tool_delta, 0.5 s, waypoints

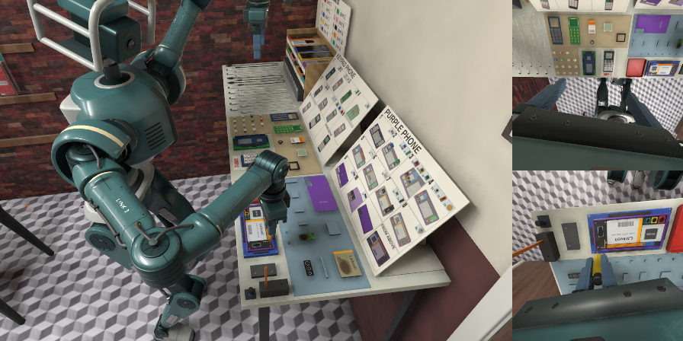R 25 677 559, 0 100 -1, -26 1 96, 13. L 3 375 1029, 0 100 0, -11 0 -99, 110. Base. Camera 776, -1 65 76, 100 2 0

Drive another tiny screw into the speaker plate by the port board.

R500500500500499368487 L500500500 B500500500
